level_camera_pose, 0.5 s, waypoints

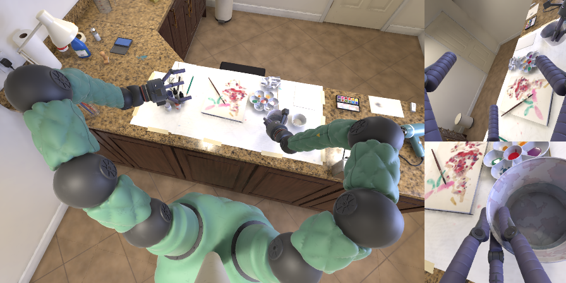R 274 872 530, -16 58 80, 96 -10 26, 13. L -99 610 542, 93 7 36, 32 32 -89, 102. Camera 980, 0 90 43, 100 0 0
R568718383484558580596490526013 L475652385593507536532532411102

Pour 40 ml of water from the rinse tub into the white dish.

R577718392491558581598491517000
